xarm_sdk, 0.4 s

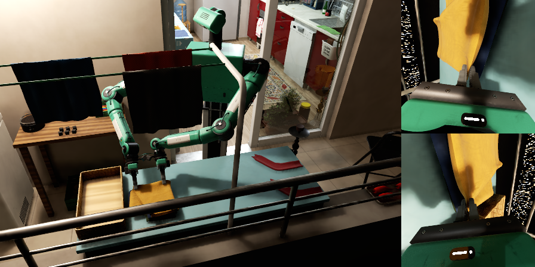R 615 -328 854, 66 30 -68, 62 29 73, 7. L 551 -192 856, 66 29 -69, -63 -30 -72, 7. Base. Camera 1677 205 2013, -80 -14 -58, -18 98 1
right.set_servo_cartesian([614.8, -328.2, 854.4, 133.2, 0.6, 114.7])
right.set_gripper_position(52)
left.set_servo_cartesian([550.5, -191.7, 855.9, -134.0, -0.7, -65.1])
left.set_gripper_position(56)
base.move(0.0, 0.0, 0.0)

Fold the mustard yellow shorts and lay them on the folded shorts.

right.set_servo_cartesian([614.8, -332.6, 852.3, 129.8, -0.6, 114.4])
right.set_gripper_position(42)
left.set_servo_cartesian([550.5, -191.9, 855.8, -134.0, -0.8, -65.1])
left.set_gripper_position(42)
base.move(0.0, 0.3, 0.0)
